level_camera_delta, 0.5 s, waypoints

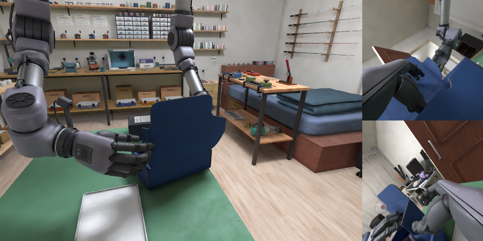R -93 221 412, 77 26 58, 60 0 -80, 48, tips 15 13 125, 23 77 125, 5 77 125, -14 77 122, -34 78 109. L -15 274 506, -4 51 -86, 26 84 48, 72, tips 16 -9 124, 25 -95 126, 5 -96 125, -15 -95 122, -38 -93 107. Base. Camera 358, 0 36 93, 100 0 0

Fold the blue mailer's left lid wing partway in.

R493500497499500500499t500500500i500502500m500502500r500502500l500502500 L498506503500500501515t501512499i500501500m500502500r500502500l500502501 B500500499
